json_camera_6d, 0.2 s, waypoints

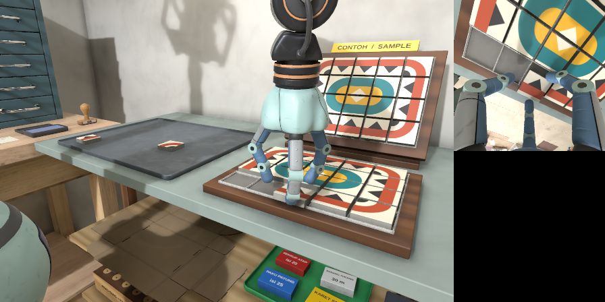R 96 47 439, 3 91 40, 81 21 -54, 60, tips 0 -36 146, 34 20 146, -34 19 146. Base. Camera 229, -1 -95 -31
{"arm": {"position": [0.096, 0.047, 0.439], "rotation": [0.584, -0.343, 0.736, 0.811, 0.214, -0.544], "gripper": 0.060, "thumb": [0.000, -0.036, 0.146], "index": [0.034, 0.020, 0.146], "middle": [-0.034, 0.019, 0.146]}, "base": [0.000, 0.000, 0.000]}

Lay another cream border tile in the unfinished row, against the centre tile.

{"arm": {"position": [0.096, 0.044, 0.448], "rotation": [0.584, -0.346, 0.734, 0.811, 0.218, -0.543], "gripper": 0.061, "thumb": [0.000, -0.038, 0.146], "index": [0.033, 0.020, 0.146], "middle": [-0.034, 0.019, 0.146]}, "base": [0.000, 0.000, 0.000]}
